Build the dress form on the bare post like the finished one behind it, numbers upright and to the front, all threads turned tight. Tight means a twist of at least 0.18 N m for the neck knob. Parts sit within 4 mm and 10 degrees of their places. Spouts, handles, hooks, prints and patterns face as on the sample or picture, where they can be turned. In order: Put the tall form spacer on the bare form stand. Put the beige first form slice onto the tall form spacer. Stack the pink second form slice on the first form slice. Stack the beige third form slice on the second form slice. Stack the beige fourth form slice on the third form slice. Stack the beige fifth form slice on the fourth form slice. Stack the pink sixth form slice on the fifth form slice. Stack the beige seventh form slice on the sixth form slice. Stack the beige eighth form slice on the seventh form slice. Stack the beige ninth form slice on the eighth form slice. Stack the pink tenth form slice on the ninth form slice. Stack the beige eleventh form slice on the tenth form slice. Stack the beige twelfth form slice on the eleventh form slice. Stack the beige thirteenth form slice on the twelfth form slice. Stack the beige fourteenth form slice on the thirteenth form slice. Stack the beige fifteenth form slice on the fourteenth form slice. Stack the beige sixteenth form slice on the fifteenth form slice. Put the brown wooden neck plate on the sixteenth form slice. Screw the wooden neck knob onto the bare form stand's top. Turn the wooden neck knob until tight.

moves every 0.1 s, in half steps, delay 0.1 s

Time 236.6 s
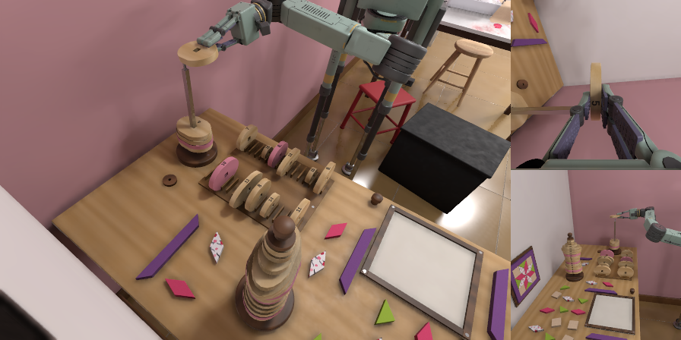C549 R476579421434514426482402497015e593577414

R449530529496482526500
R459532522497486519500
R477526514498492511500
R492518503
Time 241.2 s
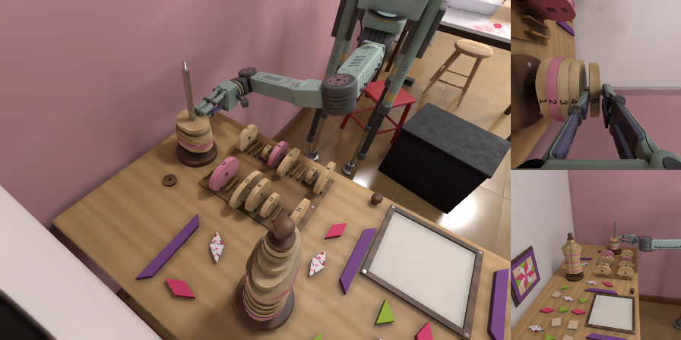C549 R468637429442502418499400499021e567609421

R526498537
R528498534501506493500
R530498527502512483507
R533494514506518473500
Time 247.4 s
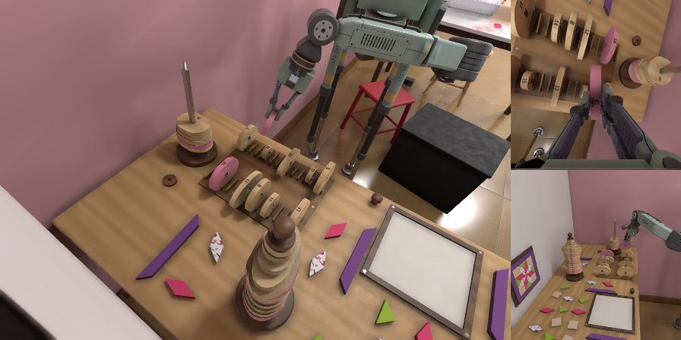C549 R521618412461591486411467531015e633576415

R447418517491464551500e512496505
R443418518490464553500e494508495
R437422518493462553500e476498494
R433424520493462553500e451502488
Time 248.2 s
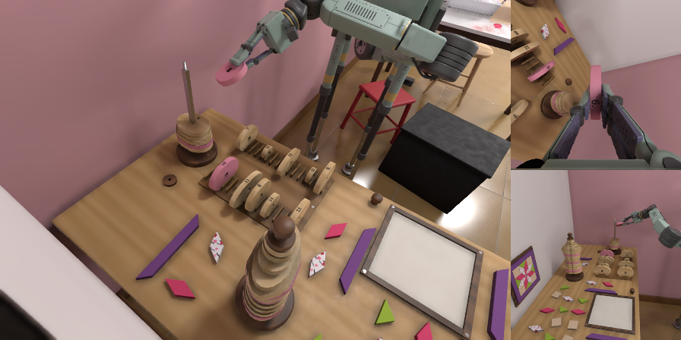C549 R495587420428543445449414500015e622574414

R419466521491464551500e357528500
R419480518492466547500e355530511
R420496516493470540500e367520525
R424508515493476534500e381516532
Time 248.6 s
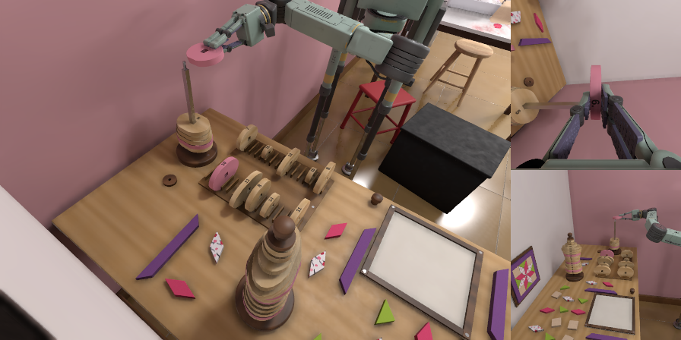C549 R478581424434515426482402496015e595577414

R435520512494482524500
R448524507495486517500
R470522503498492509500
R489518501
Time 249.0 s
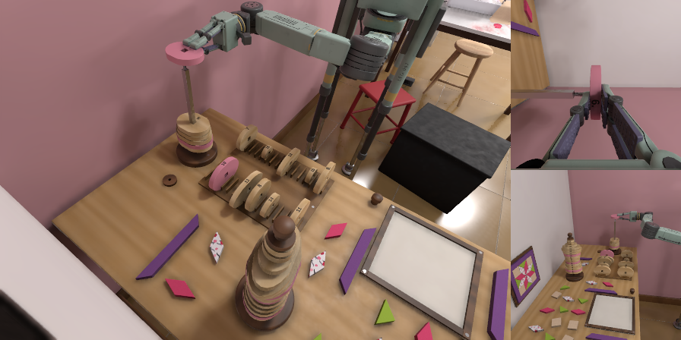C549 R466584426442502418499400498015e574581420

hold
hold
hold
hold
hold
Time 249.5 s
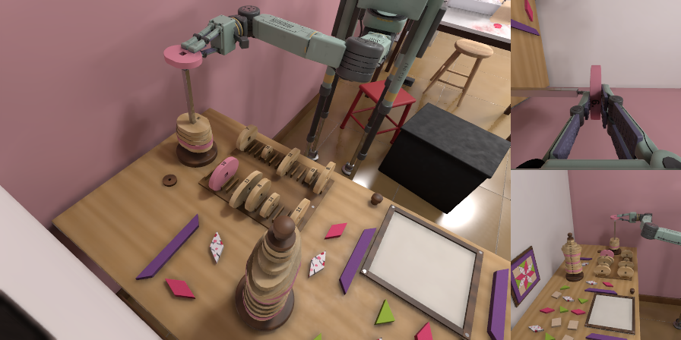C549 R465586426443502418499400498015e572582421

hold
R500508500
R500516500
R500524500
R500528500
R500530500500502500500
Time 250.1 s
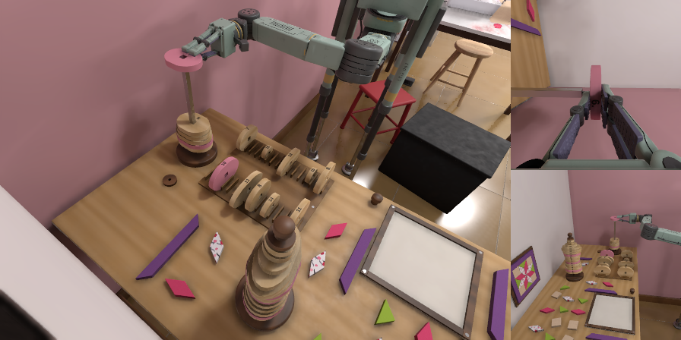C549 R465589426443502418499400498015e572584421

R499528501
R500532500e497510500
R500544500e494514500
R500564500e494528497
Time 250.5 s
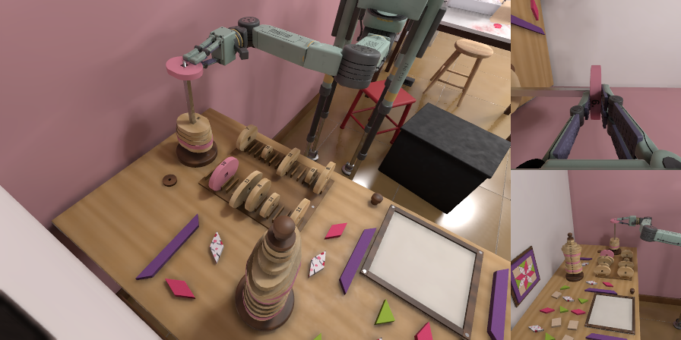C549 R465595426442502419499400498015e572587420

R500584500e487544499
R500602500e487552499
R500610500e485556502
R500600500e486550503
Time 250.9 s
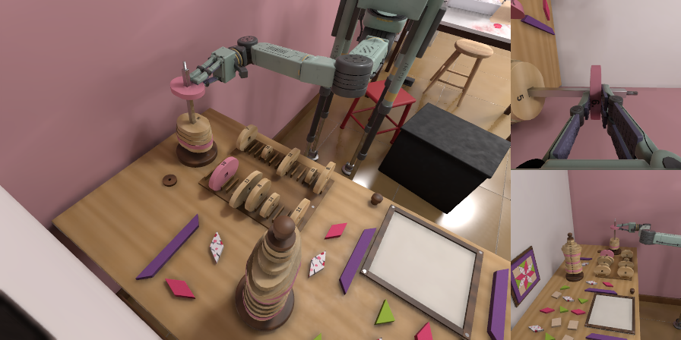C549 R465611426442502419499400498015e570595420

R500586500e487544505
R500562500e492530500
R500544500
R501524499
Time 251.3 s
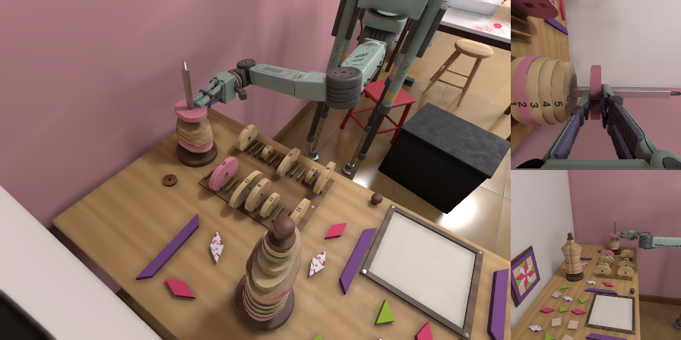C549 R465629426442502419499400499015e568604420

R500514500
hold
R500502500
hold
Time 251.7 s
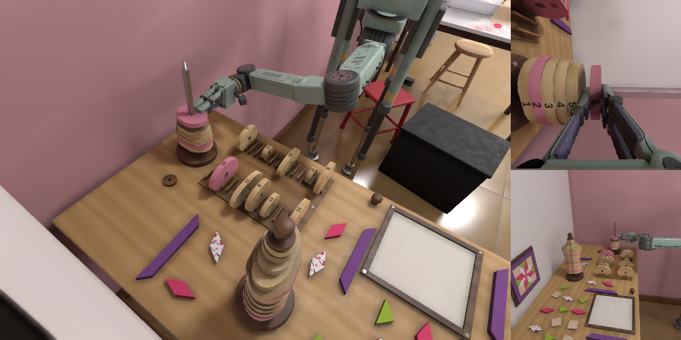C549 R465633426442502419499400498015e567606420

hold
hold
R500500500500500500510
R500500500500500500505
hold
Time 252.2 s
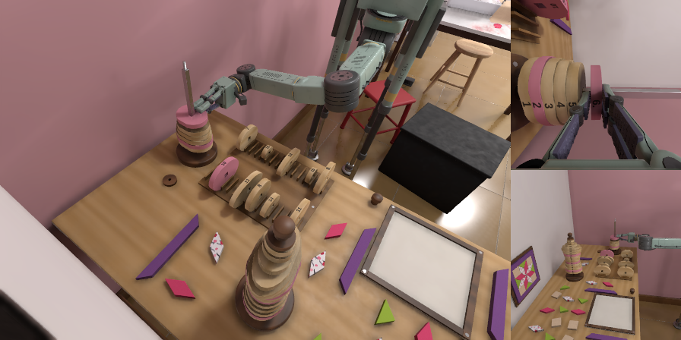C549 R465633426442502419499400498019e567606420

hold
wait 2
R505502507
R511502515
R517500523
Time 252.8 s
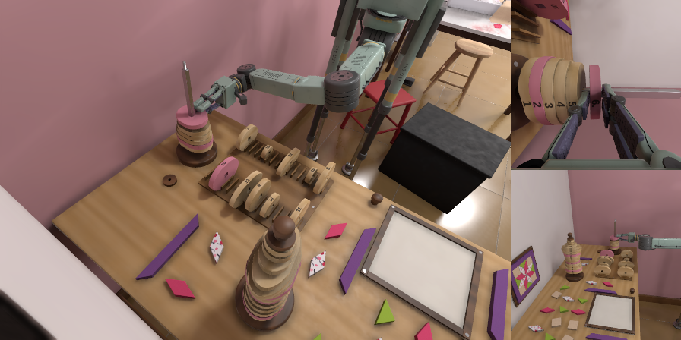C549 R466633427442502419499400498020e568606420

R521498530
R523498534
R526498537500500500500e492496503
R530500533501506493500
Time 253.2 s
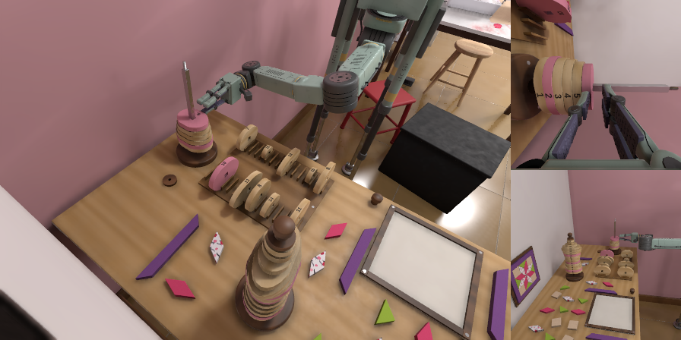C549 R470633433442502419499400498020e567607421

R528500526502512483508
R531500517506518473500
R527502511507524466500
R530502506507530460500
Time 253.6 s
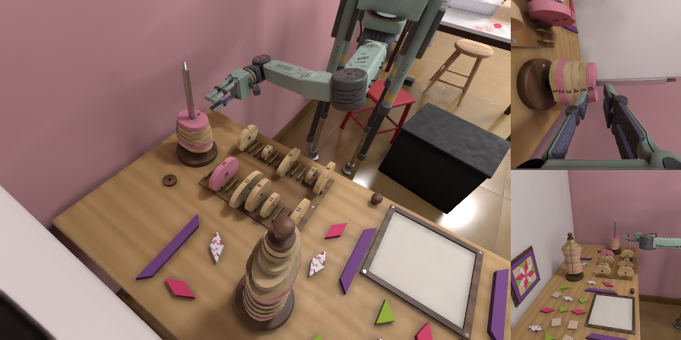C549 R476633438435513425485401496028e571603418

R533504503506534454500
R534506498509534451500e591434477
R532506494509536449500e591430486
R532506491509538449500e593426493
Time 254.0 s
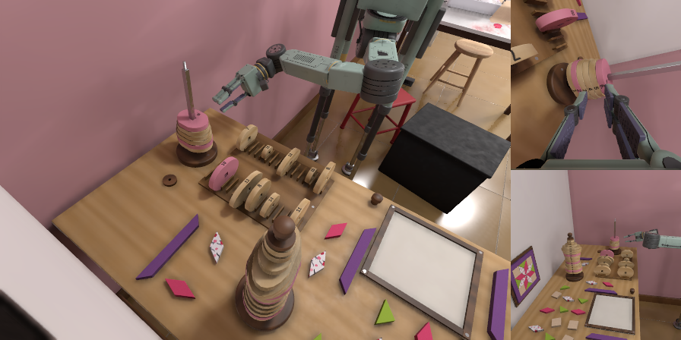C549 R483634438428539443453412499028e588592413

R534508490510538450500
R533508487510536450500e570452504
R533508484510536447500e552476502
R532508483510538447500e530486503
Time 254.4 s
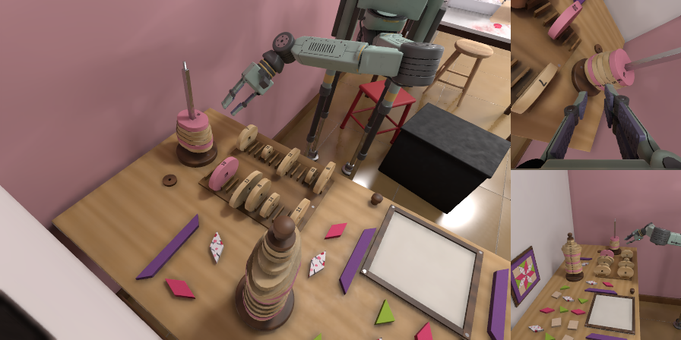C549 R490636436435567464426434510028e605579412

R530508482509538449500e511508497
R529508483509538449500e494516495
R529512486510538447500
R526512486509538449500
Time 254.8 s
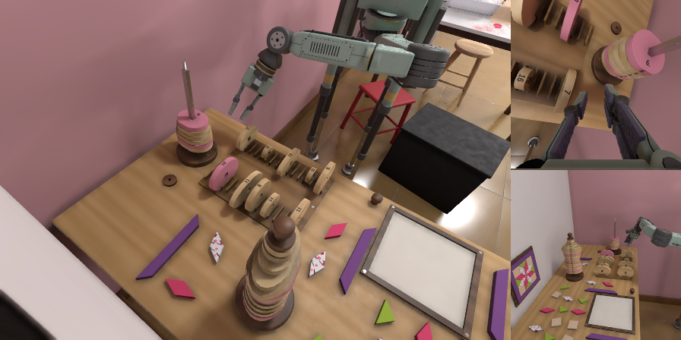C549 R496637432456589484412462528028e608579412

R526512486509536451500
R523512486508532456500
R519512488507528460500
R515514489506524467500
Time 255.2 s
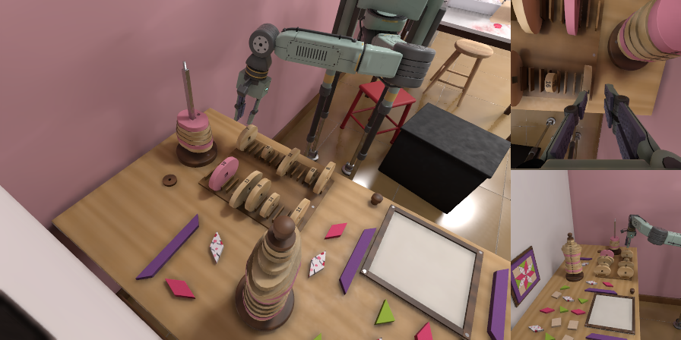C549 R501639429486599497413489549028e600580412

R511514491503516476500
R508514494501508487500e482498505
R504516498
R500510500
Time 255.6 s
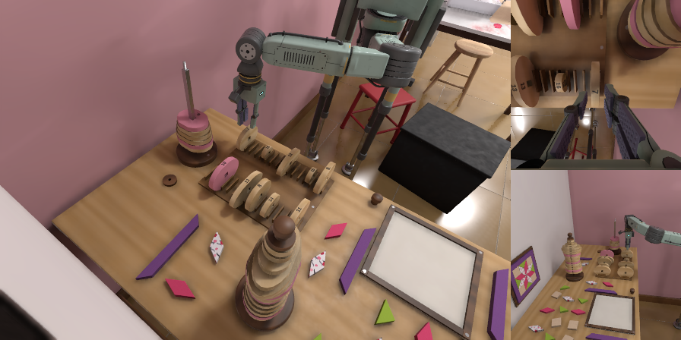C549 R503642428500600500418500557028e592581414

hold
hold
R500500500
R500502500500500500497
R500510497
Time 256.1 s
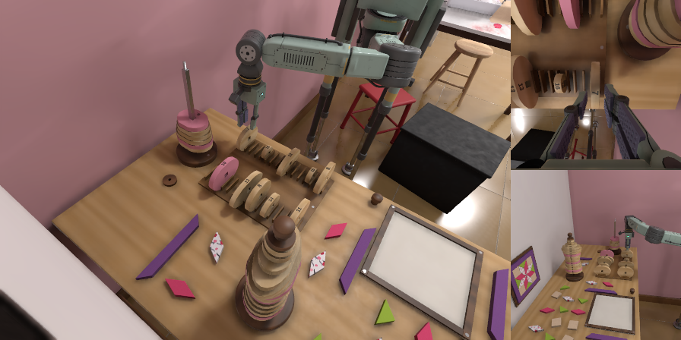C549 R503643428500600500418500557028e592581414

R500518497
R500524497
R500526500
R500528500
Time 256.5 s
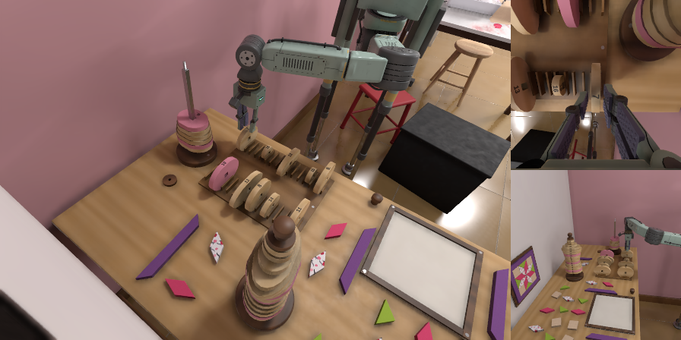C549 R503647428500600500418500557025e592583413

R500524500
R500518500
R500510500
hold
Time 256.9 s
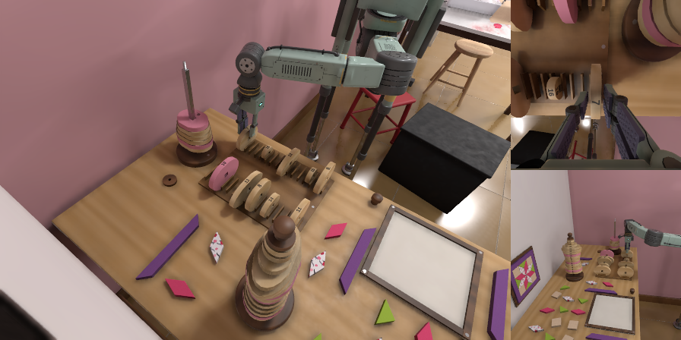C549 R503651428500600500418500557025e592586413

hold
R500500500500500500483
hold
R500502500
hold
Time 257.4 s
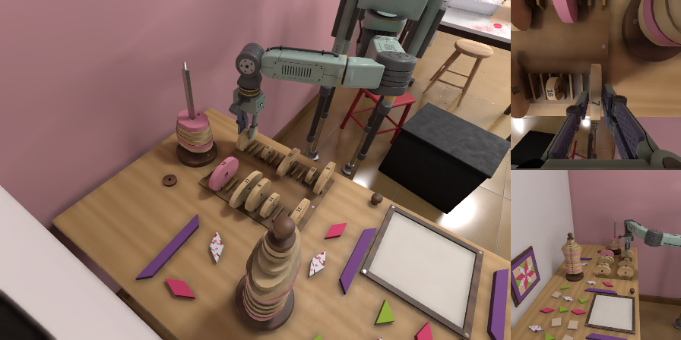C549 R503652428500600500418500557021e592586412

hold
hold
hold
hold
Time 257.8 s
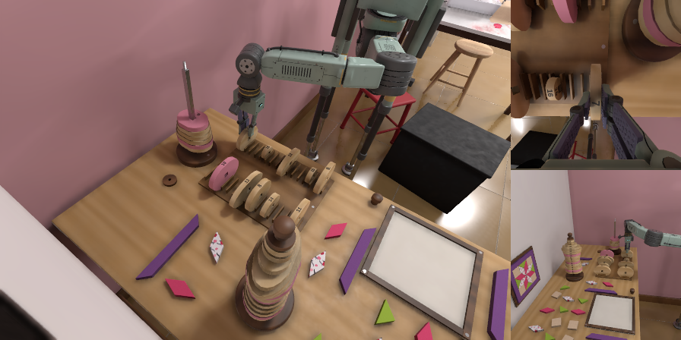C549 R503652428500600500418500557015e592586412

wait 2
R500492500e500488503
R500480500
R500456500
R500438500499500501500
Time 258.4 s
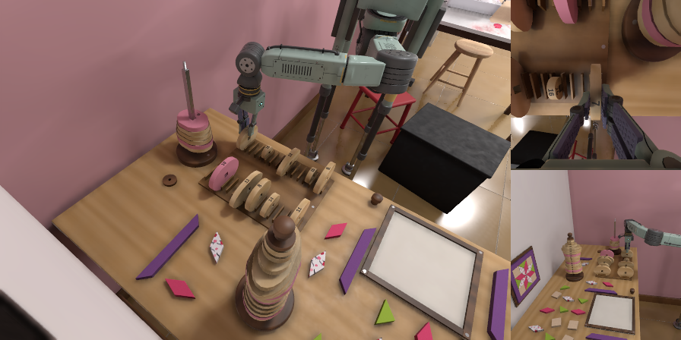C549 R503650428500600500418500557015e592584413

R497426500499494510500e520464505
R497420500495486520500e540460504
R496414499494476533500e558460502
R493412499493472540500e566484495
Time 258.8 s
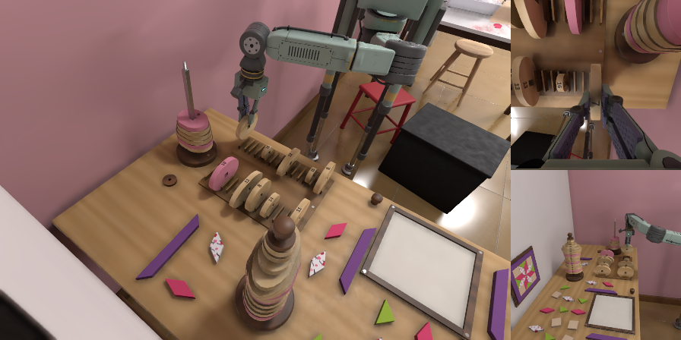C549 R503636428493600498416495553015e596578414

R490408496494466546500e566498493
R489408498492464550500
R486408498491464551500
R483410498491464551500e545496501
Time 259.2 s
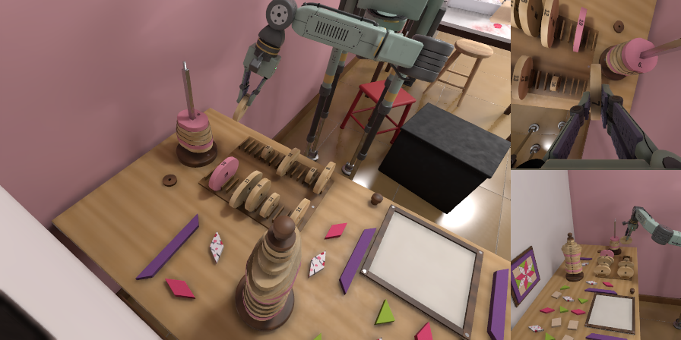C549 R501618427464593488411470534015e610575413

R479410500491464551500e527508497
R474414498491464551500
R472418498491462551500
R467422500491462551500e483496501
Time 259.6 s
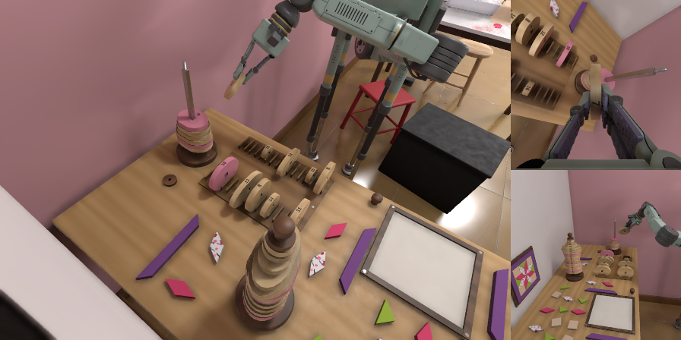C549 R497599427439573470421441515015e616574413

R462432503491464551500e459514495
R456440501490464553500e445508498
R452452499490462553500
R448460501491462551500
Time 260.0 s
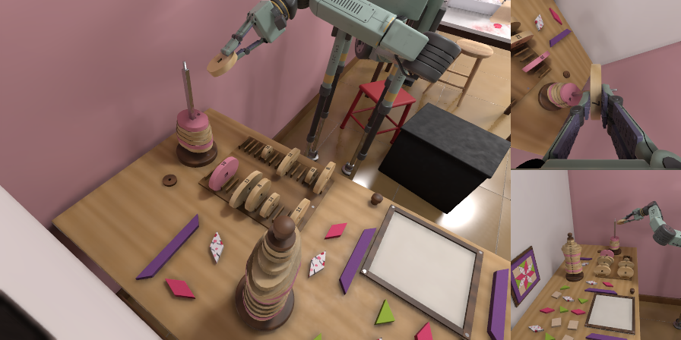C549 R489585427428546448445416502015e610575413

R443478500491464549500
R439492499491468546500
R436508499492470541500
R439520499493474534500
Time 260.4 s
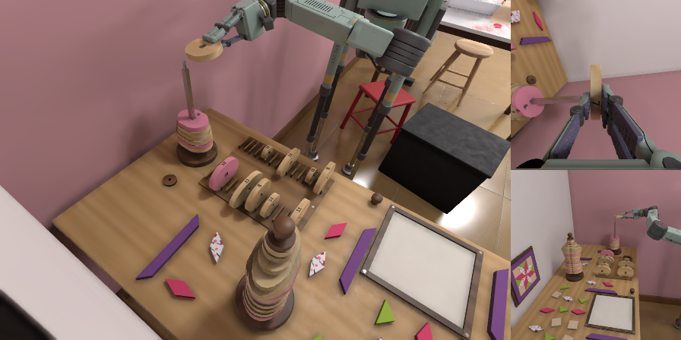C549 R478579427432518428477403497015e591574416

R445526498494480527500
R456528498495486520500
R477524498498494511500
R492518500
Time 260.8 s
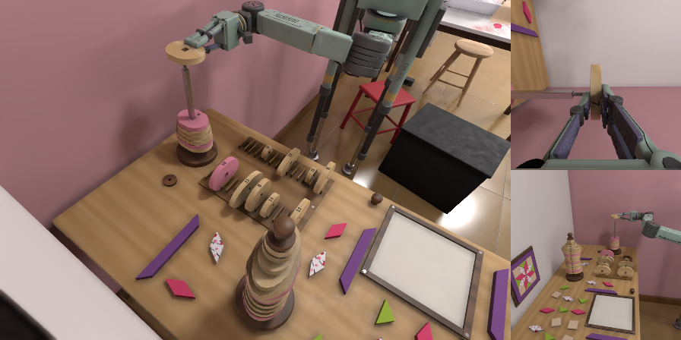C549 R467584426442502418498400499015e574579421

R500508500500500500500
hold
R500502500
hold
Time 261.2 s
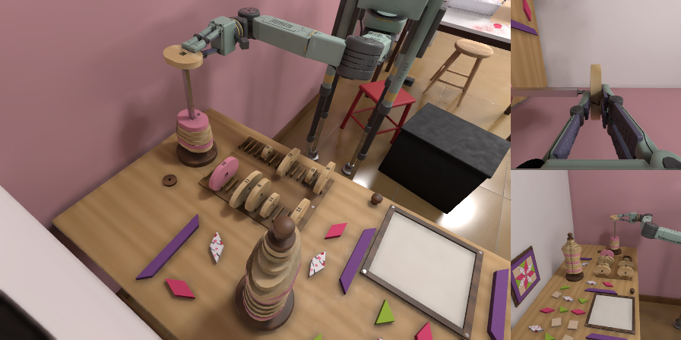C549 R466586427443500418500400500015e572581421

hold
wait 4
R500506500e499498501
R500516500e499500501
R499522501
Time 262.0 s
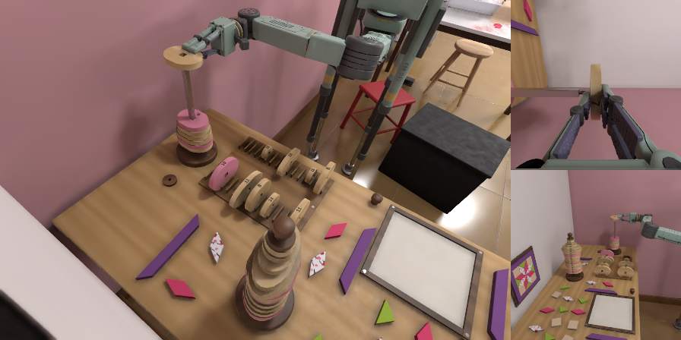C549 R466587426443500418500400500015e572581421

R499524501
R500526500
R500528500
R500532500
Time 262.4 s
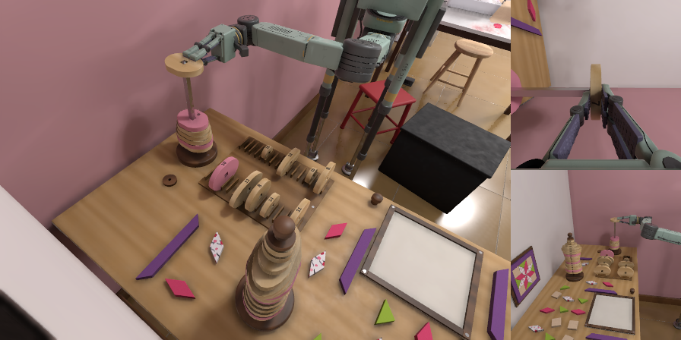C549 R466592426443500418500400500015e571583421

R500540500
R500558500e496522496
R500576500
R500592500
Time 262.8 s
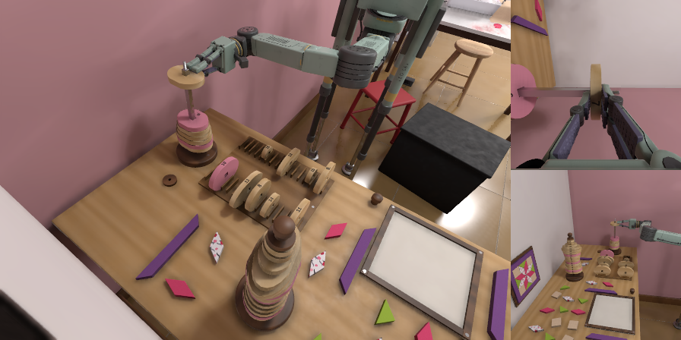C549 R466602427443500418500400500015e570587421

R501600499
R501592499e489544501
R500574500e489532503
R499554501
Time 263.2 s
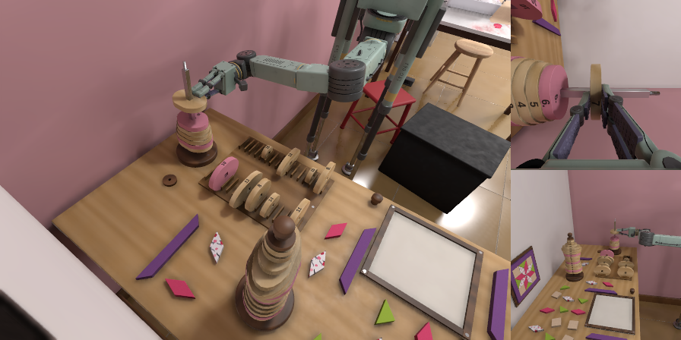C549 R466621426443500418500400500015e568597420

R500540500501500499500
R501524499
R500512500
hold
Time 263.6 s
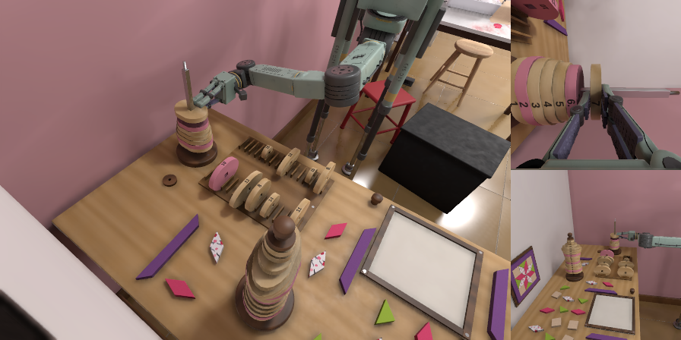C549 R466628426443501418500400500015e567602421

R500502500
hold
hold
R500500500500500500510
R500500500500500500505
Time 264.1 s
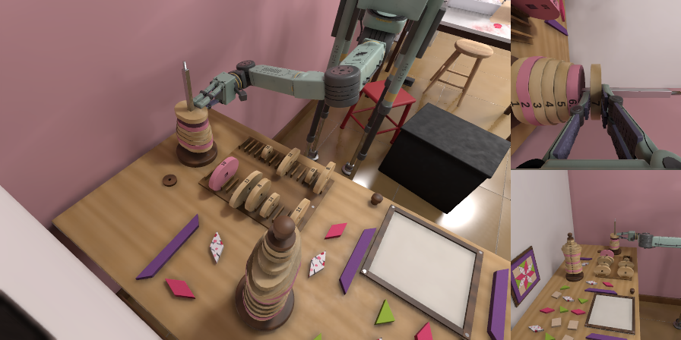C549 R466629426443501418499400500016e567602421

hold
hold
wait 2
R505500507
R511500515
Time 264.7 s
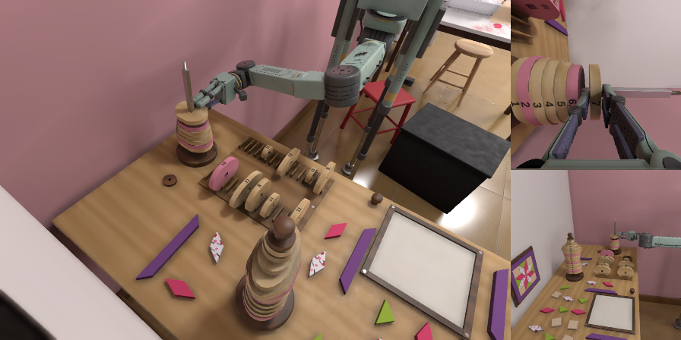C549 R466629426443501418499400499020e567602421

R517500523
R520498529
R523498534e493498505
R526500537e494498503
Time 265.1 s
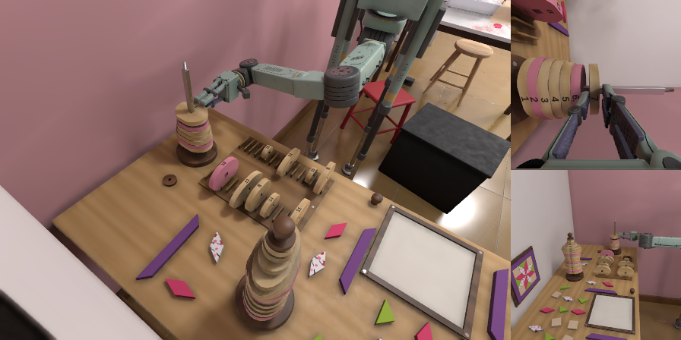C549 R469629430443501418499400499021e567603421

R528500528501506493500e507488495
R528500517502512483507
R530496500504518474500
R531504490507522466500
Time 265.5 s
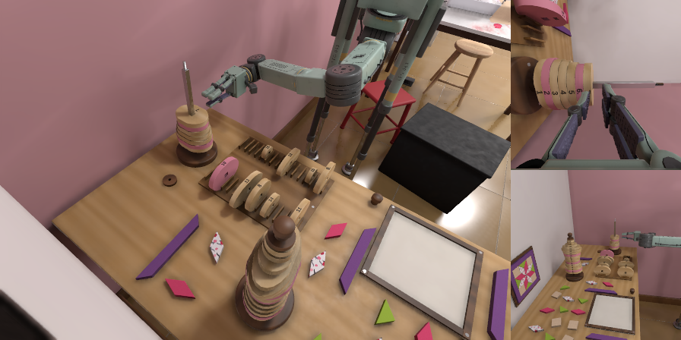C549 R474628436439504421494400499022e568600420

R533500476507528460500
R534502469508532456500
R538504456509536451500
R537504447509536449500
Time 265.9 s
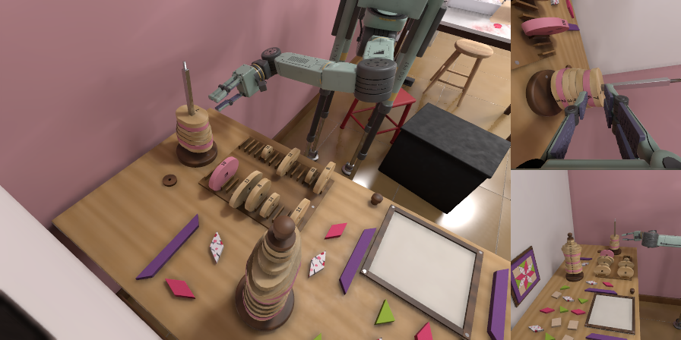C549 R481629432430526433467406498027e587590413

R541506437509536449500e626434501
R542506427510538447500e616468503
R542508422512538448500e595482505
R543508412512538448500e566466514
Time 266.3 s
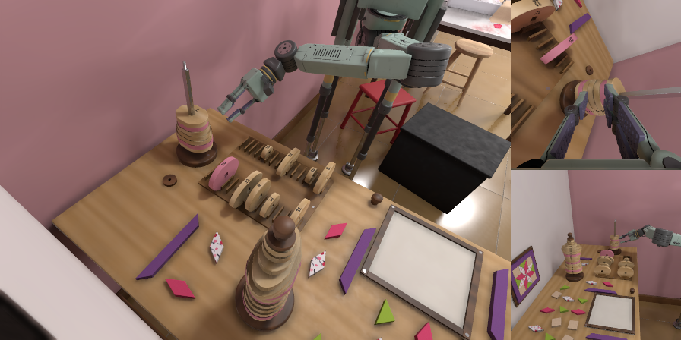C549 R489631420430555454436424505027e612579412

R544510407509538449500e533466514
R544510405509538449500e508510497
R545516403510538447500e482536487
R545520406510538447500
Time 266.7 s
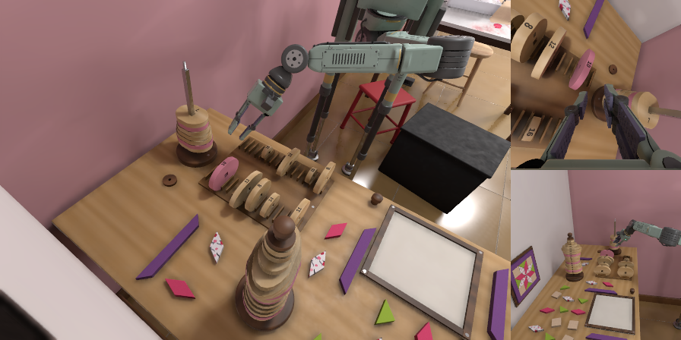C549 R498632401446580475416450520027e621575413

R542520409510538447500
R540518412509536449500
R536520416508534453500
R532522426506530457500e407512507
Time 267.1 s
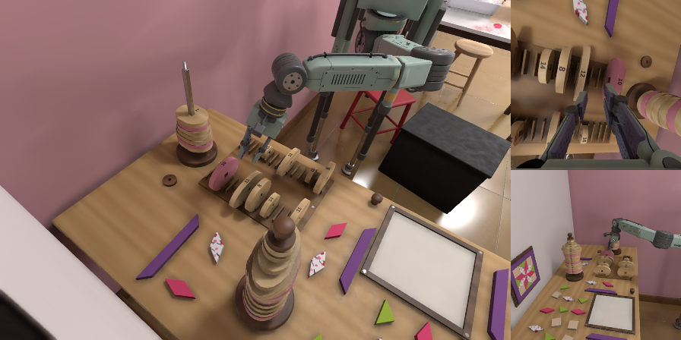C549 R506636382474596493411479540027e609581411

R525522439504524466500e416510510
R520520454502518472500e430510512
R513520474499512483500e459512506
R504518490e485506502
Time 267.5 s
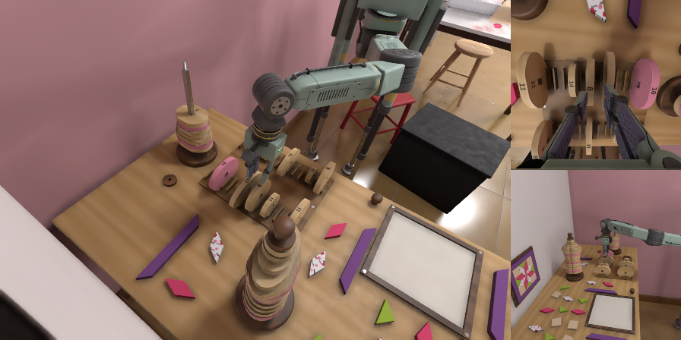C549 R512640369497600501417497555027e593584413

hold
hold
R500500500
hold
